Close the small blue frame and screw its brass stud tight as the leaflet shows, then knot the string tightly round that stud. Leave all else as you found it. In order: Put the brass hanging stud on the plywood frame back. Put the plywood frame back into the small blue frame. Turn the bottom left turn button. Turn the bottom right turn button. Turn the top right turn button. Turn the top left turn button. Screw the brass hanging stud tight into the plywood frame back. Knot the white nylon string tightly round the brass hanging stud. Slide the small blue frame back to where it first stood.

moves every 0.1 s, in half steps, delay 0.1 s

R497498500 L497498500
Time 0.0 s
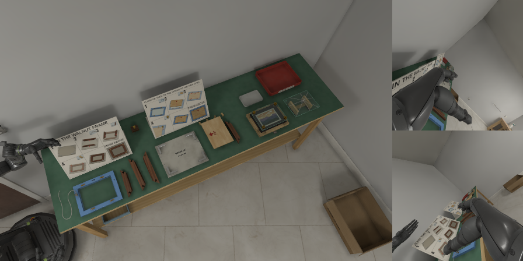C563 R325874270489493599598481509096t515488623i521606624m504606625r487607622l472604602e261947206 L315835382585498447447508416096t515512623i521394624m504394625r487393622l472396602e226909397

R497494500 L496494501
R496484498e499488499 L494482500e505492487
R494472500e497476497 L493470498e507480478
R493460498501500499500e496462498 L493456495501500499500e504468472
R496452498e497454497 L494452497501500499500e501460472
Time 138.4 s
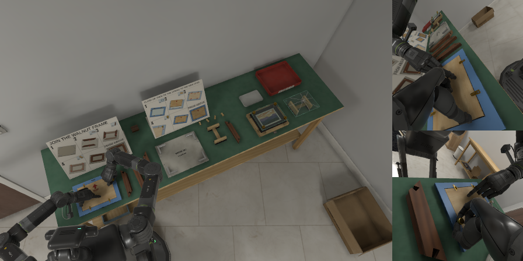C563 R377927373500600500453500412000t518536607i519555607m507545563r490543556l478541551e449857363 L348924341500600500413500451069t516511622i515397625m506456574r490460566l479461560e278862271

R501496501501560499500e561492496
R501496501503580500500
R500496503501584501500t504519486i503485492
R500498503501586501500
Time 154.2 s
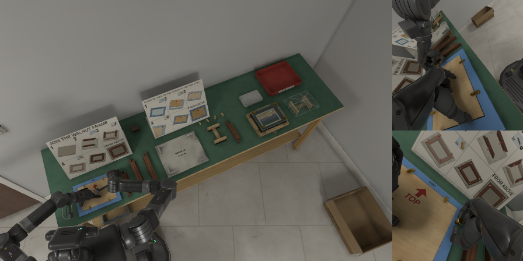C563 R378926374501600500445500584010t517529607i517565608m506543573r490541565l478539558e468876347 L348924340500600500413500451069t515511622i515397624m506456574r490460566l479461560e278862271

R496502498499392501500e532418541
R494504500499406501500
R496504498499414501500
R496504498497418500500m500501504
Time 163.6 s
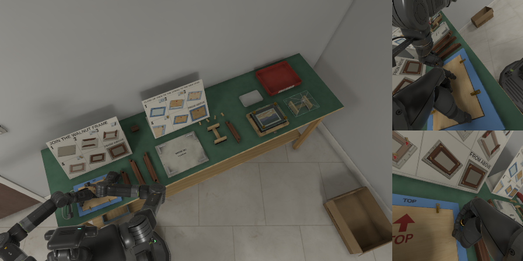C563 R377927373500600500514500599000t518538607i519549608m506544567r490541561l479540555e453885342 L348924340500600500413500451068t516510623i515397625m506456574r490460566l479461560e279862272

Rt501511494m500500501
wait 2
Rt501511493i502492494m500500501r500500499l500501499 Li499511502
hold
Rt501512492i502491493m500499500r500500499
hold
Rt501514491i502490492m500500499r500501499l500500499 Li500512503
hold
Rt501515491i502489492r499501499
Rt502515490i503488491
Rm500500499r500500499l500500499
Rt502516490i503488491
Rt502517489i503487490r500500499l500501499
Rt502518488i503486489m500500499
Rr500501499
Rt502517489i503487490
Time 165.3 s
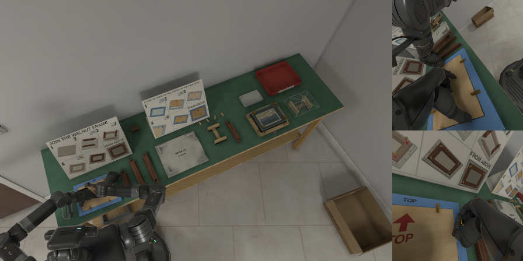C563 R377927372500600500514500599000t518540607i520549607m507545564r490543557l478542552e453885342 L348924340500600500413500451068t516510623i515397625m506456574r490460566l479461560e279862272

hold
hold
hold
hold
hold
Li499511502
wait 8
R507498502
R507496502t502516489
Rt501511493i502493493m500500502r500499501l501499501 Li498512502
Rt500499497i499505498m500500504r500497504l501497503
Rt500491501i498514500m500497507r500498508l501498506
R506496503t499489500i498515501m499499509r500499506l500499506
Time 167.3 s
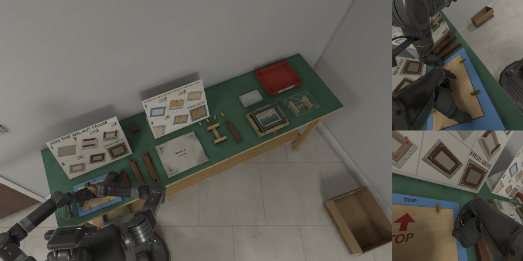C563 R378927372500600500514500599000t519536606i519556607m507544567r490540562l479539555e453885342 L348924340500600500413500451068t516510623i515397624m506456574r490460566l479461560e279862272

Rt498490500i498512501m499500508r500500504
Rt499495500i499504501m499502506r500500502
Rt500499500i500499500m500501505
Rt500502500i500498500m500501505 Li500511503
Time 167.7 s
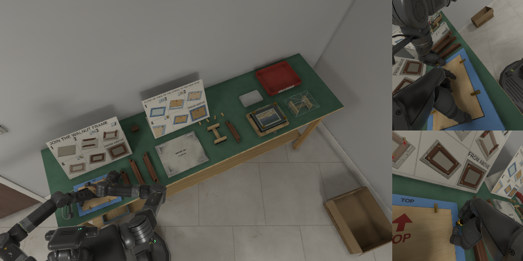C563 R378926373500600500514500599013t517527607i517566608m506544573r490540566l478539559e453885342 L348924340500600500413500451068t515510623i514398624m506456574r490460566l479461560e279862272

R503504500
R504504499
R506506497
R506506497m500500502
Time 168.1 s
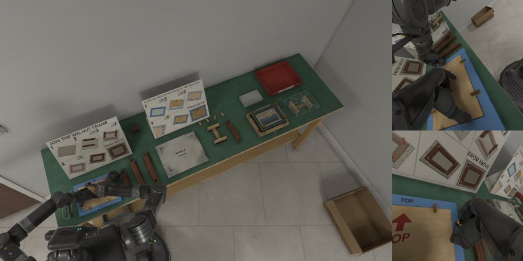C563 R379926372500600501514500599011t517529606i517565608m506544576r490540566l478539559e454885342 L348924340500600500413500451068t515510623i515398625m506456574r490460566l479461560e279862272

hold
hold
Li500511502
Rm500500499
hold
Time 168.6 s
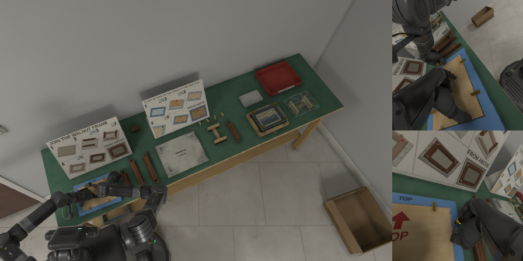C563 R379926372500600500514500599010t517529607i517565608m506544577r490540566l478539559e455885342 L348924340500600500413500451068t516510623i515398625m506456574r490460566l479461560e278862271

Rm500500498
hold
hold
Rm500499499
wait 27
Rm501500501
hold
hold
R499502501499480499500
R497502503499440499500e556468522
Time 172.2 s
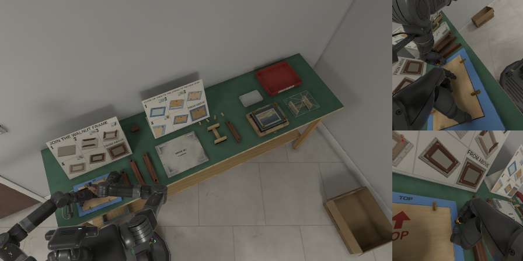C563 R379926372500600500514500599010t517529607i517565608m507543574r490540566l478539559e455885342 L348924340500600500413500451068t516510623i515398624m506456574r490460566l479461560e278862271

R497502503499402499500
R497502503500384500500m499501501
R497502503500380500500
R496502501499382501500m499501502e564422531
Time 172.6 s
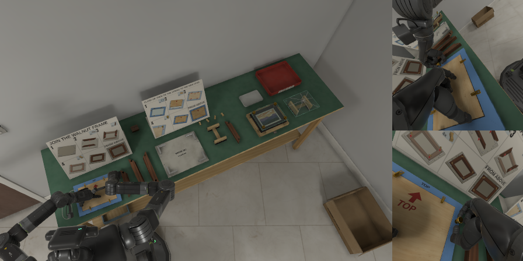C563 R379926372501600500462500592010t517529607i517565608m507543573r490540566l478539559e468877346 L348924340500600501413500451068t516510622i515398624m506456574r490460566l479461560e278862271

R496502501497388500500
R496502501497400500500m500501503e517422542
R496504501499412501500m500501504
R497504503500418500500
